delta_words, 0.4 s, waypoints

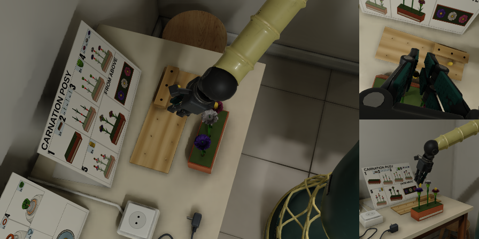R -55 1181 549, -46 87 15, 30 0 95, 14. Base. Camera 1382, -4 92 40, 100 4 0

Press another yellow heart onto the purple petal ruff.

R right 31 up 43 near 79 ccw 2 close 14 B500500500
